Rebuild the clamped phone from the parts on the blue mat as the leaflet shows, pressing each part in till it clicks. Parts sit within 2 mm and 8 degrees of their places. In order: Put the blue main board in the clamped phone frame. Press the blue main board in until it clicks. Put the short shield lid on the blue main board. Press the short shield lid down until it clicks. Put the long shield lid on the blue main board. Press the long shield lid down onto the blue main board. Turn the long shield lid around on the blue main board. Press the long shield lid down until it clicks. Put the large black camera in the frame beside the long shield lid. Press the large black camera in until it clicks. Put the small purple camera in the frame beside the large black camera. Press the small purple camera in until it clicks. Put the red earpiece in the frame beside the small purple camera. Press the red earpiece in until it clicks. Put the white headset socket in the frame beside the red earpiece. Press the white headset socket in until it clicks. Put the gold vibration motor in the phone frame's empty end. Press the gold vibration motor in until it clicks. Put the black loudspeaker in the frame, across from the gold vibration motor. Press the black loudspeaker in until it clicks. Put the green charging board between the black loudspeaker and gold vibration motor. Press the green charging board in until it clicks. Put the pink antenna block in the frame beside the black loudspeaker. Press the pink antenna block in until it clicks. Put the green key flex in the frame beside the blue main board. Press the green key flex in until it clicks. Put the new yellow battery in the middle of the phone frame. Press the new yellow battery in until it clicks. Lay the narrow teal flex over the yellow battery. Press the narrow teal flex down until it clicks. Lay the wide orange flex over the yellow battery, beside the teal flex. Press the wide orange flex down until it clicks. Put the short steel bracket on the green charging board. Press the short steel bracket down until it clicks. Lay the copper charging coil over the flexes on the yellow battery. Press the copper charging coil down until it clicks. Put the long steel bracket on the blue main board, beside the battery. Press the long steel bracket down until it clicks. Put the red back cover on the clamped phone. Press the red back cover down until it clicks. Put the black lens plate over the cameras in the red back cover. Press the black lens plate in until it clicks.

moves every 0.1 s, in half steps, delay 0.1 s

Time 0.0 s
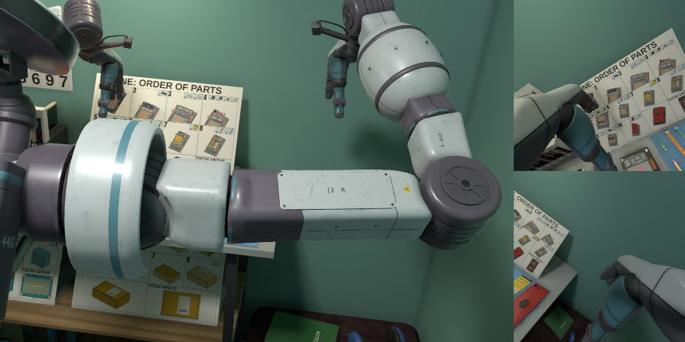C526 R550601558500600500503500600119t521486652i530630654m506630655e578601436 L411621591500600500497500400119t522514652i530370654m506370654e301597544

hold
R500498500 L500496500
R500490500e501490498 L500490500e506512502
R501480498e499478496 L500480500e510516503
R499470498e500466494 L500472500e512508502
R498464499e500454494 L501462498e513496500
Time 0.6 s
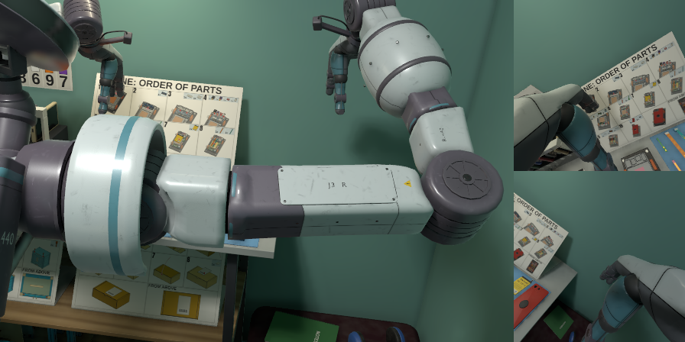C526 R550597558500600500503500600119t521486652i530630654m506630655e578596435 L411617591500600500497500400119t522514652i530370654m506370654e303599544

R500458500e499446491 L501456498e513488500
R500452500e499440491 L501452498e513486500
R500448500502500501500e499440489 L500454500e513484500
R500456500e499444489 L500456500502500501500e509476497
R501456498e499446491 L500458500e507474496
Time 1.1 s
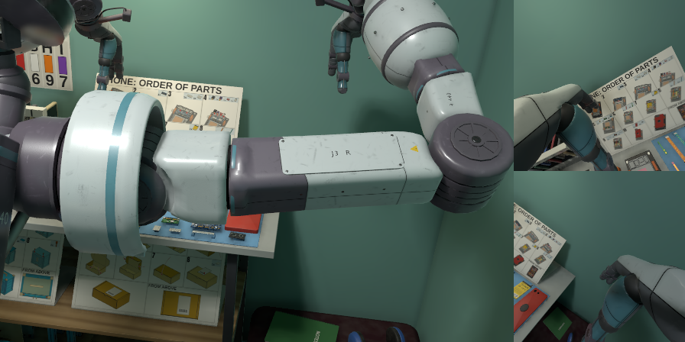C526 R550586558500600500503500600119t521486652i530630654m506630655e578583434 L411605591500600500497501400119t522514652i530370654m506370654e306596544

R500456500e499446491 L500456500e507472496
R500458500e499444491 L500458500e507470496
R500454500e499440491 L500454500e509468497
R500450500e497438491 L500452500e507466496
R500456500e499444491 L500456500e507468496
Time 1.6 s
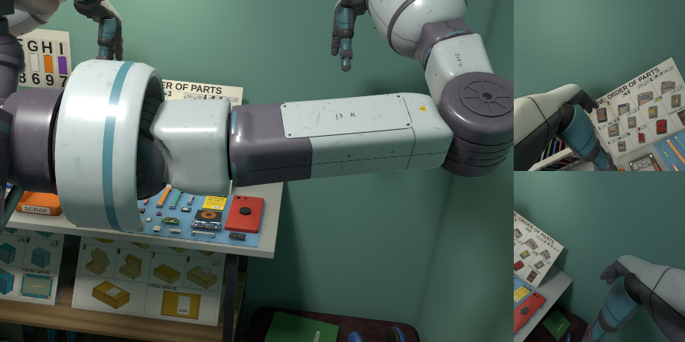C526 R550573558500600500503500600119t521486652i530630654m506630655e577567431 L411593591500600501497501400119t522514652i530370654m506370654e308588543

R500456500e499446491 L500458500e507468496
R500458500e497446491 L502456501e506466495
R500462500502500499500e499452491 L500462500e506470495
R500464500e499452489 L500464500e504472493
R501454498e497436489 L501454498e507464492
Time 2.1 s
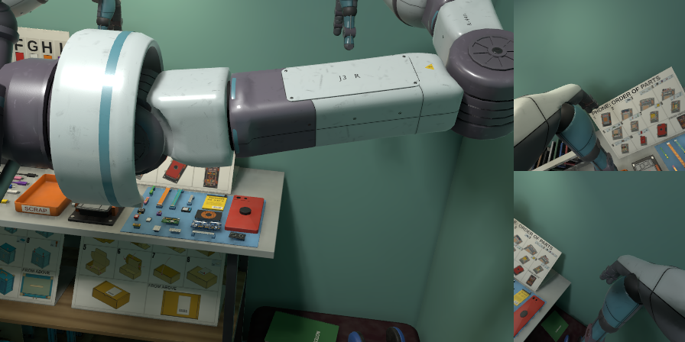C526 R550561558501600501503499600119t521486652i530630654m506630655e576548428 L411580591500600501497501400119t522514652i530370654m506370654e310578542

R501450498e495430488 L501450498e505460491
R499450498e495432488 L499452498502500501500e505462491
R498460499e497440491 L498460499e503466489
R500458500e495434488 L500458500e504462487
R500454500e494428486 L502452501e507458485
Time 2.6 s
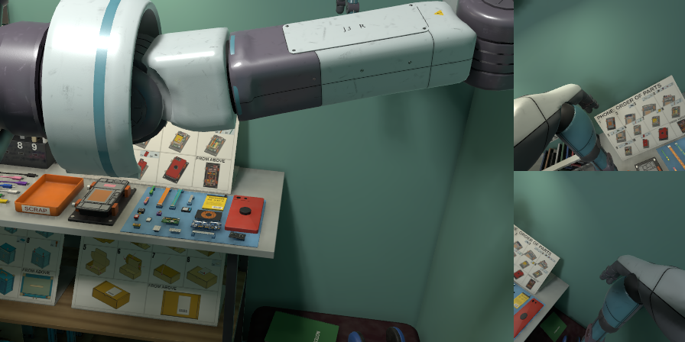C526 R550549557501600501503499600119t521486652i530630654m506630655e575533426 L411569591500600502497502400119t522514652i530370654m506370654e311569540

R500454500502500501500e494426486 L501454498e507460483
R501456498e492424485 L501458498e506462481
R500456500e490422484 L500460500e506462479
R498458501e489420488 L500462500e507466477
R499468502500500500500e489424488 L500468500e508470475
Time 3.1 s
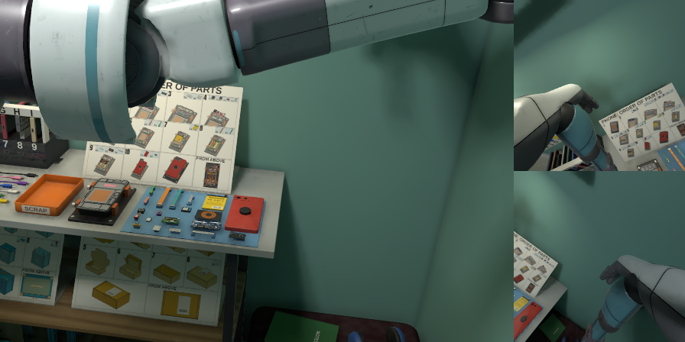C526 R550537557500600501503499600119t521486652i530630654m506630655e573512422 L411556591500600502497502400119t522514652i530370654m506370654e313558535

R501478502e488428490 L499478502498500499500e507474471
R501488504500500500500e491444495 L501490504e508488475
R501498504498500499500e494470500 L501502502e510506486
R501510504 L501514502498500499500e509520497
hold
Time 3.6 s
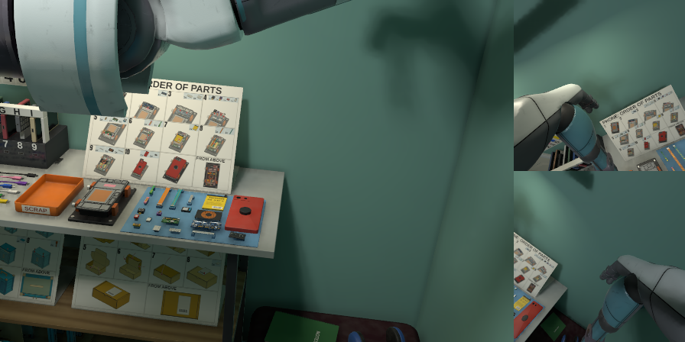C526 R550535558501600499503501600119t521486652i530630654m506630655e570495421 L411555591500600500497500400119t522514652i530370654m506370654e316555529

R499492502502500501500
hold
hold
L499496498
Ri498500500m500484500
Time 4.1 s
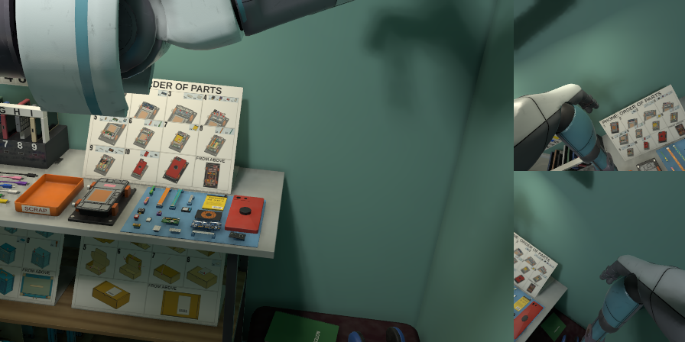C526 R550534558500600500503500600119t521486652i530630654m506630655e570495421 L411554591501600500497500400119t522514652i530370654m506370654e316555529

Ri495500500m500452488
Ri493500499m502431459
R501496498i494500499m503445442
Rm503474454
Rm501494478
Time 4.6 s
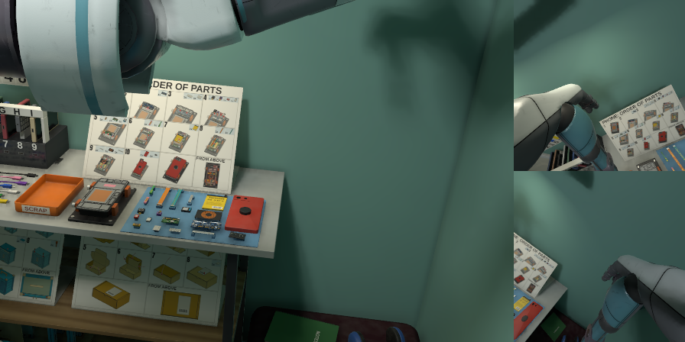C526 R550534558500600500503500600086t521486652i522629653m508557606e570495421 L411554592501600500497500400119t522514652i530370654m506370654e316555529

Rm500499493
Rm500500498
hold
hold
R502502499
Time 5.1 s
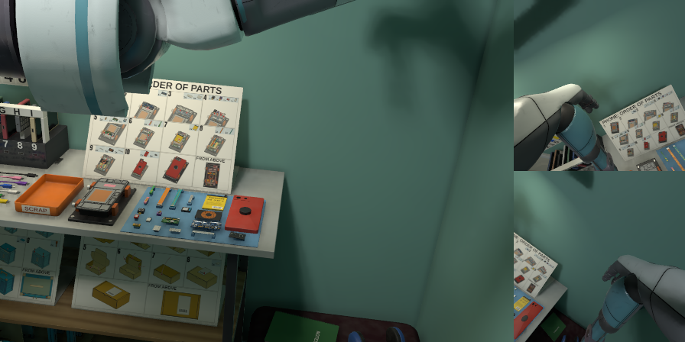C526 R550534558500600500503500600085t521486652i522629653m509554593e570495421 L411554592501600500497500400119t522514652i530370654m506370654e316555529

R506514495498502499500
R512528493498504499500
R517542491496506499500
R523558486494508500500
R524572482494508500500e515548492
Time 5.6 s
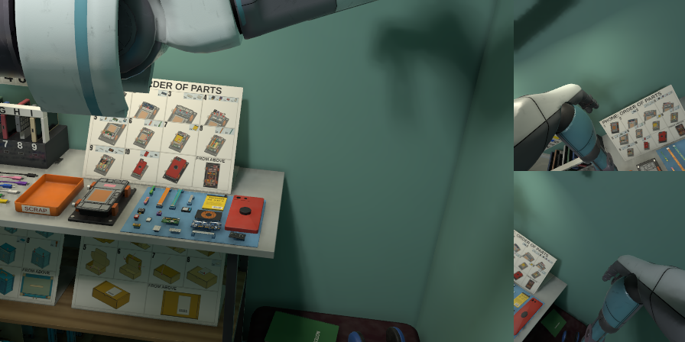C526 R553541556501600497506503600085t521486652i522629653m509555593e571498420 L411554591501600500497500400119t522514652i530370654m506370654e316555529

R525584480492510498500e517560491
R523596480492510498500e517566493
R517606478492510498500
R509616476490512497500
R503622476490512497500
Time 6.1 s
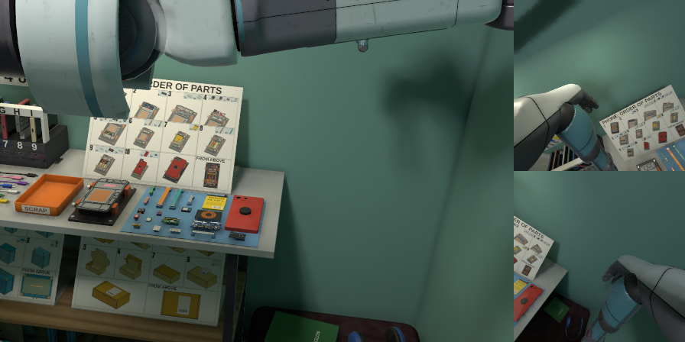C526 R558567550501599490515510598085t521486652i522629653m509555593e576514418 L411554591501600500497500400119t522514652i530370654m506370654e316555529

R492626477490510497500e509588497
R480630477493508496500e506596502
R468632480493508496500e500596500
R455626482495506496500e497596503
R441622486497504497500e493598510
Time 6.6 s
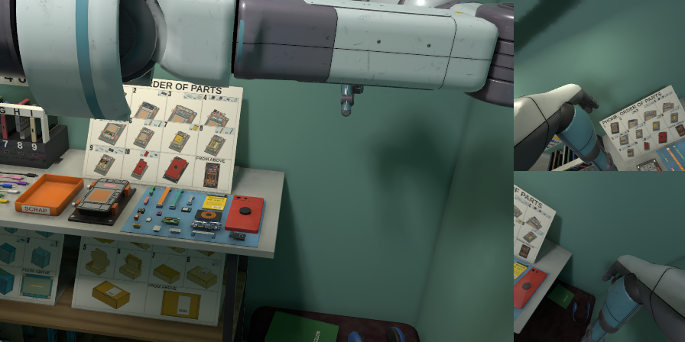C526 R552606543502598482525517595085t521486652i522629653m509555593e577544418 L411554591500600500497500400119t522514652i530370654m506370654e316555529

R431610492e488598513
R419610492501502498500e482602518
R411594498e479594521
R404584500504500499500e474590523
R398576500506500500500e472586525
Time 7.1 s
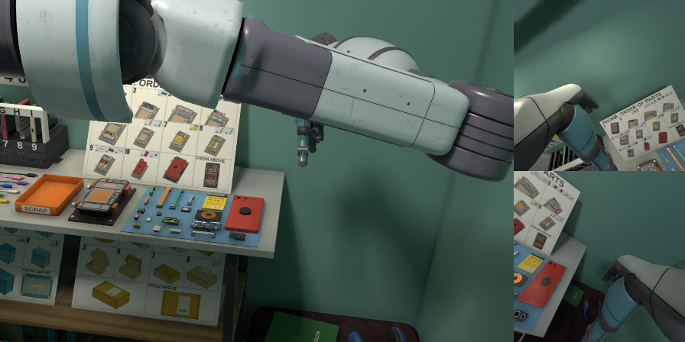C526 R530633542503598483526516595085t521486652i522629653m509555593e572570423 L411554591500600500497500400119t522514652i530370654m506370654e316555529

R396558504509498499500e469580526
R396552504508498500500e469574526
R400538505510498501500e467566526
R405528504510498503500e468560524
R411522502510498503500e470552522
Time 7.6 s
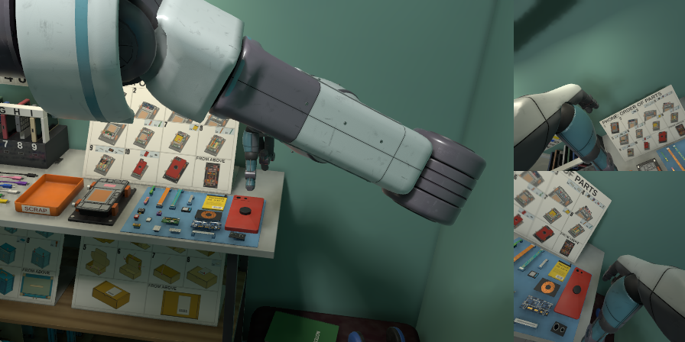C526 R505645544503600491525508596085t521486652i522629653m509555593e566586428 L411554591500600500497500400119t522514652i530370654m506370654e316555529

R420518501510498503500e473544519
R432510504510498503500e476536518
R443506503508498502500e479530514
R456504501506498502500e484522512
R470500501
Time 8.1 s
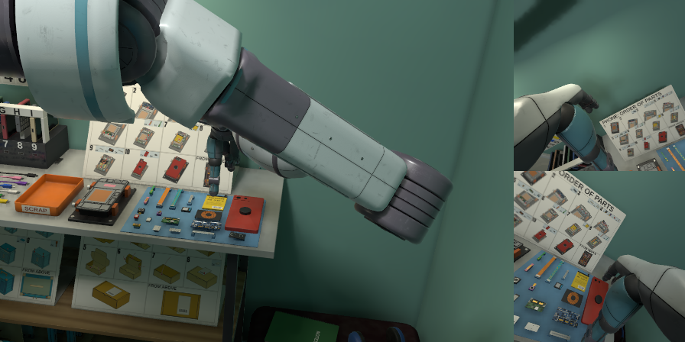C526 R484648545501600499523501597085t521486652i522629653m509555593e557599435 L411554591500600500497500400119t522514652i530370654m506370654e316555529

R485500500501500502500
hold
hold
R500500500
hold
hold
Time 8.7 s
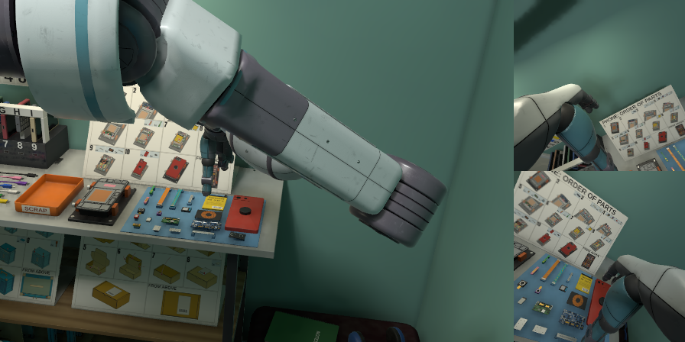C526 R482648545500600500523500597085t521486652i522629653m509555593e557600435 L411554591501600500497500400119t522514652i530370654m506370654e316555529

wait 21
R497500491498498499500t500501500i500495501
R495504482496496501500t500504501i500489502
R496520480496496501500t500507502i500487502
R496536484496498501500t500509501i500487501
R499554491t500511500i500488500
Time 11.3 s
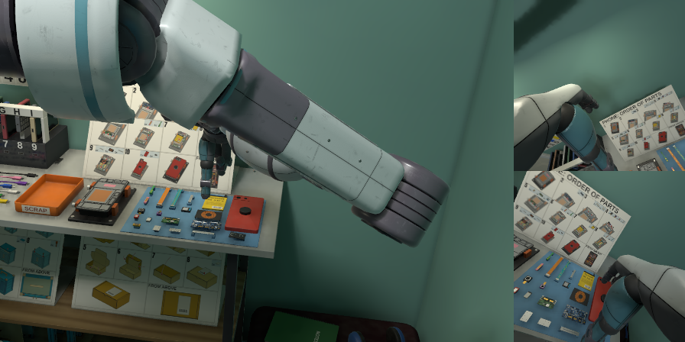C526 R482650542500600497521503598077t522490653i522619654m509555593e557600434 L411554591501600500497500400119t522514652i530370654m506370654e316555529

R501564498t500511500i500489500
R500570500t500510500i500490494
R500566500t500510500i501490489
R500558500t500509499i502490484e492516493
R500546500t500510493i502491486
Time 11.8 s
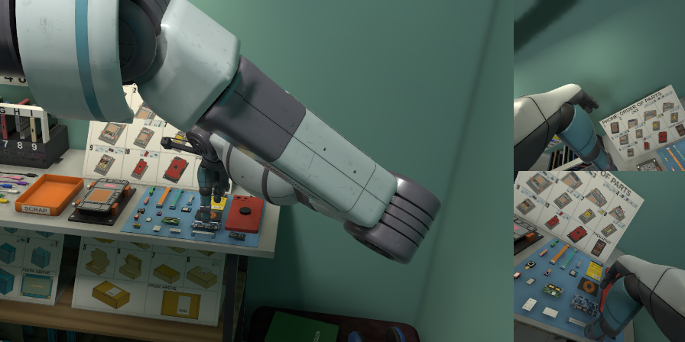C526 R481667541499600496521504598050t522506654i522599649m509555593e554605430 L411554591501600500497500400119t522514652i530370654m506370654e316555529

R500534500t501510486i502491492
R500524500t502511482i501491497
R501514498t502509486i501497499
Rt501509493i501497500
Rt500507499i500499500
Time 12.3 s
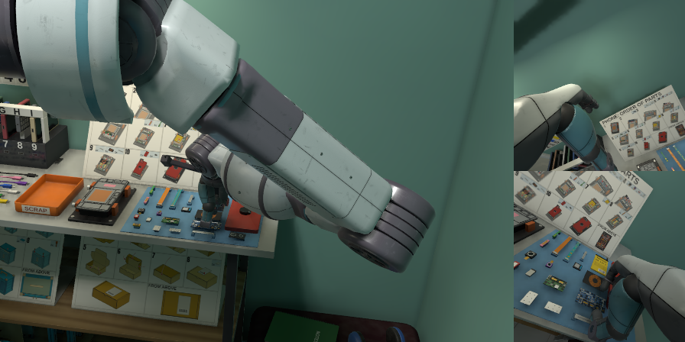C526 R481675540499600496521504598025t524525634i525586635m509555593e552608429 L411554591501600500497500400119t522514652i530370654m506370654e316555529

Rt500502502i501494498m500500498
Rt500495499i500499500m500500499
Rt500498499m500499500
Rt500503498m500500501
hold
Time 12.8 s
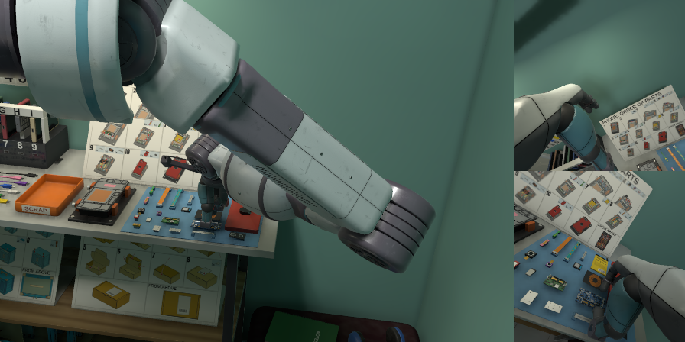C526 R481675540499600496521504598022t524526634i526583635m509554592e552608429 L411554591501600500497500400119t522514652i530370654m506370654e316555529

Ri500499500
Rt501508498i501492497m500500498
Rt500502500i500501500m499500500
Rt500500501m500500501
Rm500500501
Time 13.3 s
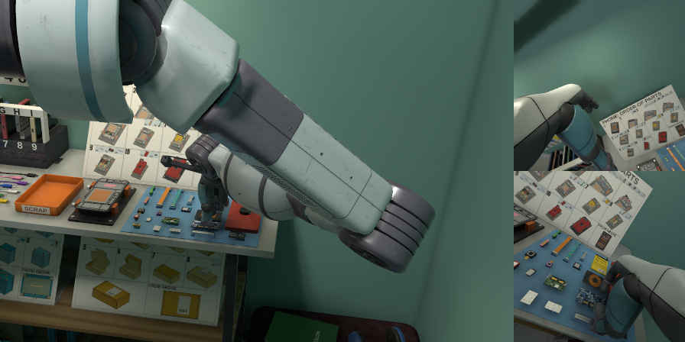C526 R481675540499600496521504598012t525535632i526579634m508554592e552608429 L411554591501600500497500400119t522514652i530370654m506370654e316555529

hold
R499500502
R495506503
R491512501500502500500
R491516501
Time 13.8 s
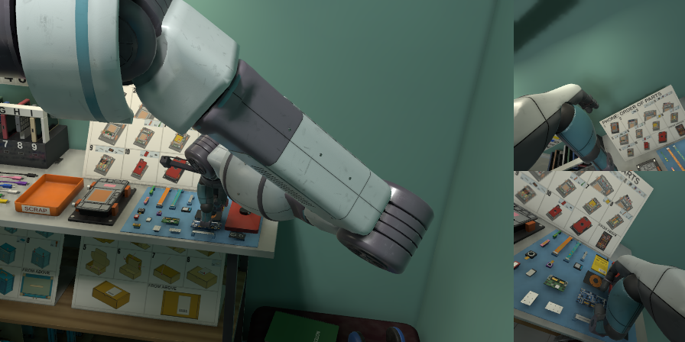C526 R480676541499600496522504598017t524532634i526585635m508554593e551609430 L411554591501600500497500400119t522514652i530370654m506370654e316555529

R496516501
R498514499
R500512500
R500508500
hold
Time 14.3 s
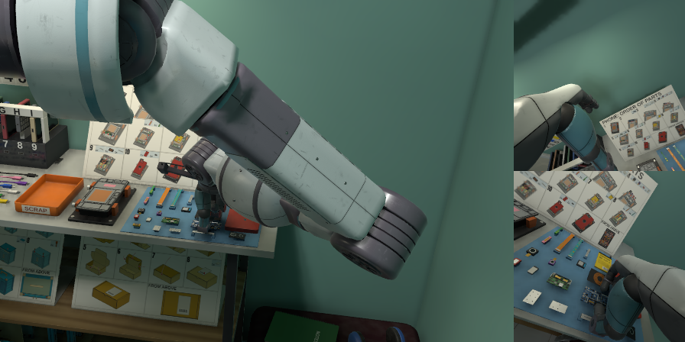C526 R480680541499600496522504598017t524532634i526585635m508554593e550611429 L411554591501600500497500400119t522514652i530370654m506370654e316555529

R500502500
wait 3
Rt500504500i500497500
Rt500505500i500495500
hold
Rt500501500i500498500
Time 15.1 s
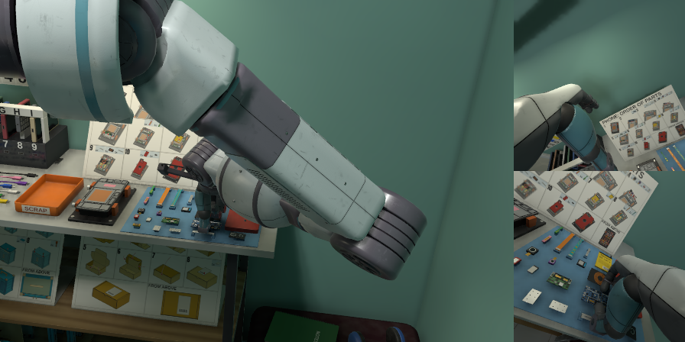C526 R480680541499600496522504598013t524535634i526582635m508554593e550611429 L411554591501600500497500400119t522514652i530370654m506370654e316555529

Rt500500499i500498499m500500499
Rt500501498i501497498m500499496
hold
Rt500503499i500496499m500500496
Rm500500496
Rm500500496
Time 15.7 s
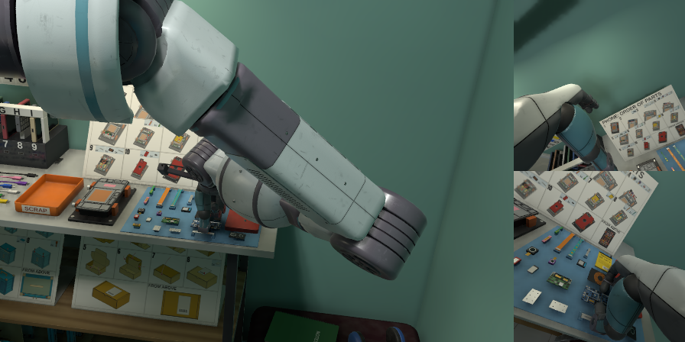C526 R480680541499600496522504598012t524534633i526581635m508554589e550611429 L411554591501600500497500400119t522514652i530370654m506370654e316555529

Rm500500496
R498494499m500500496
R498482499
R497466503m500501497
R492454506
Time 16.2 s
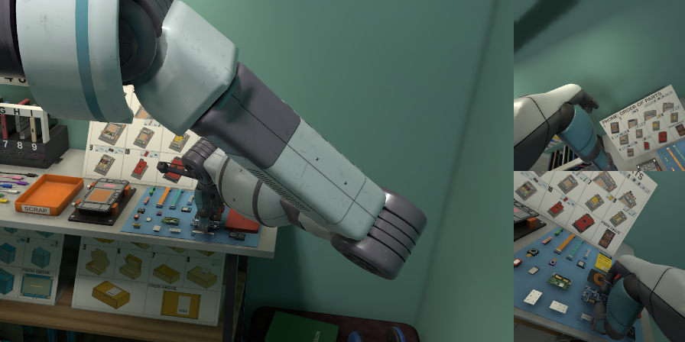C526 R479678541499600496522504598012t524534633i526581635m508554582e550610430 L411554591501600500497500400119t522514652i530370654m506370654e316555529

R473456515
R446470525e468526545
R422486535e447542559
R409496544
R404500548
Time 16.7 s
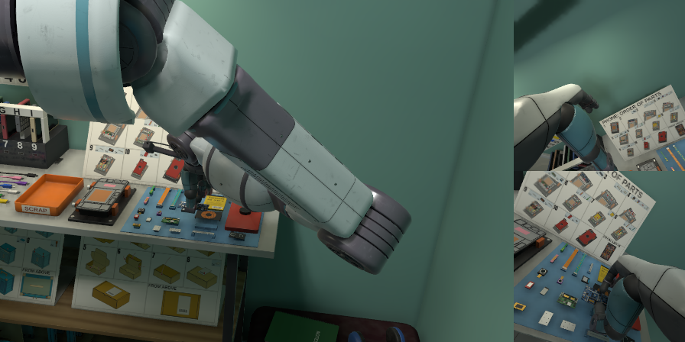C526 R469669546499600496522504598013t524534633i526581635m508555581e544615438 L411554591500600500497500400119t522514652i530370654m506370654e316555529

R402500548
R402498548500500500500
R403500546e417530567
R403500546e419522565
R404500546
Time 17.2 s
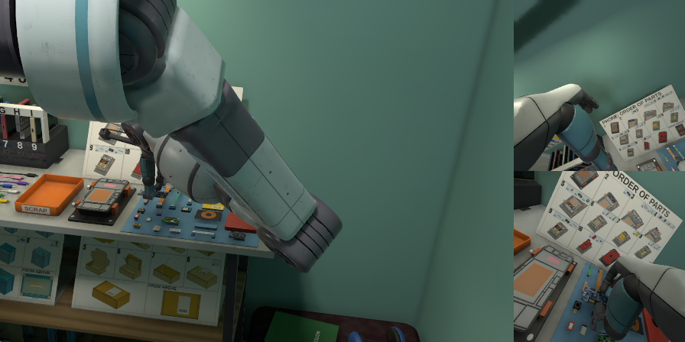C526 R440669560499600496522504597013t524534633i526581635m508555581e517629460 L411554591500600500497500400119t522514652i530370654m506370654e316555529

R409502544
R417500540
R429500533
R444508525
R461514519e468502522
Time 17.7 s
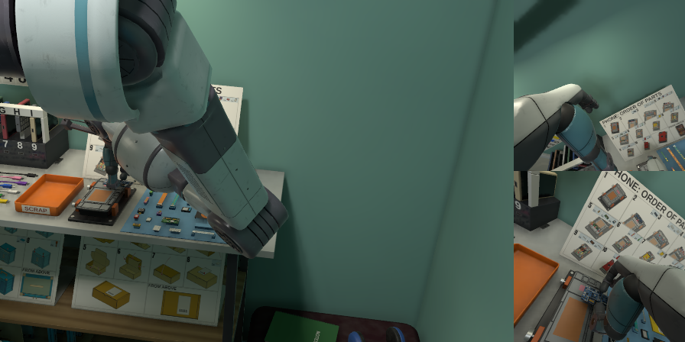C526 R418670571499600496522504598013t524534633i526581635m508555581e497632472 L411554591500600500497500400119t522514652i530370654m506370654e316555529

R478518512e484500512
R490514505
hold
hold
hold
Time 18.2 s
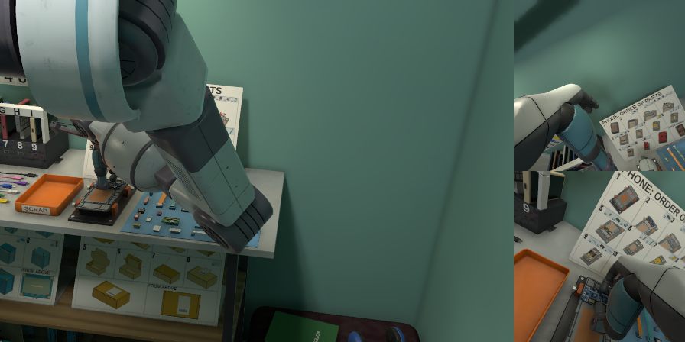C526 R413673573499600496522504598013t524534633i526581635m508555581e495632474 L411554591501600500497500400119t522514652i530370654m506370654e316555529

R500500500
hold
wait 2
R503500503502496501500
R506500508502494501500
hold
